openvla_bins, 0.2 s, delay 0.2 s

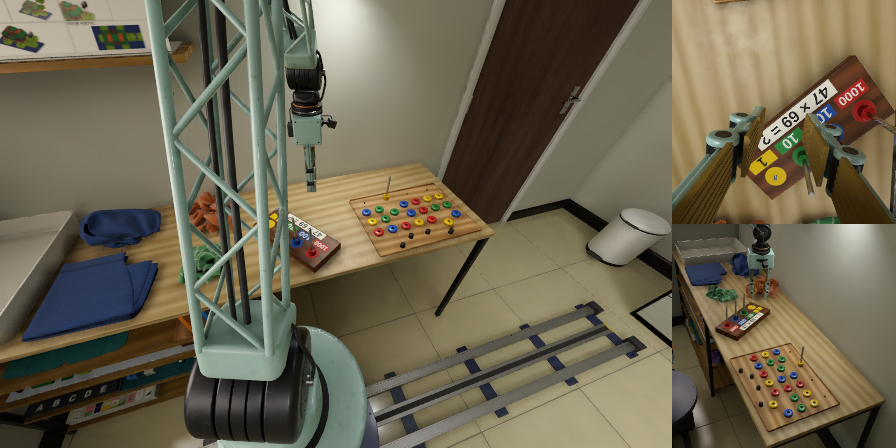R -87 -152 876, -2 73 69, 6 69 -72, 46. Base. Head -108 44. Camera 727, 0 -72 -69

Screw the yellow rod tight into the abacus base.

164 115 144 128 95 97 67 128 128 128 128 128
